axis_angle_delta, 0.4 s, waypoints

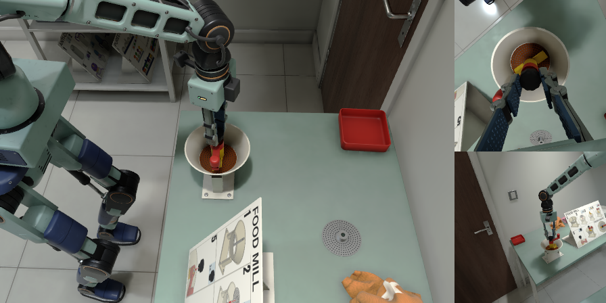R 501 13 185, 0 0 -100, 27 96 0, 32. Camera 614 -530 888, -9 57 -82, 99 14 -2

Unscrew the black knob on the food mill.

position: 0.0 0.0 0.0; rotation: 0.18 0.18 0.97 0.4; gripper: 4.6
